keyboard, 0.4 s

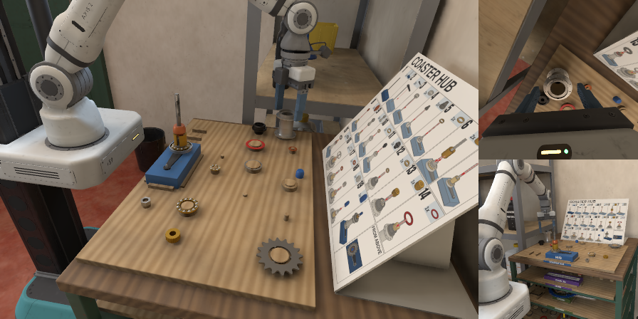R 141 290 728, 1 100 0, 47 0 -88, 75. Camera 1241, 2 52 85, 100 -4 0

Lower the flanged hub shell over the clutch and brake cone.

> f12
